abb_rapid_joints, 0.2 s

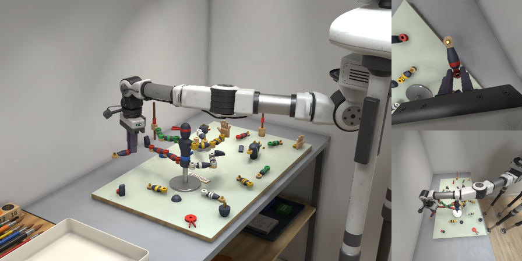R joints -37 92 101 37 82 84 -70, 910 234 105, 1 4 -100, 94 -34 0, 18. Torso joints 668. Base. Camera -317 1373 866, 59 -71 -38, -77 -64 1
MoveAbsJ [-36.7,91.9,101.1,36.6,82.0,84.4,-69.6], vmax, fine, tool0;
g_MoveTo 18.1;
Set_torso [668.4];
Set_base [0.0,0.0,0.0];

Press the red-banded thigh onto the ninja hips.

MoveAbsJ [-34.3,93.2,100.3,37.1,82.3,84.8,-52.2], vmax, fine, tool0;
g_MoveTo 0.0;
Set_base [-0.1,0.2,0.0];
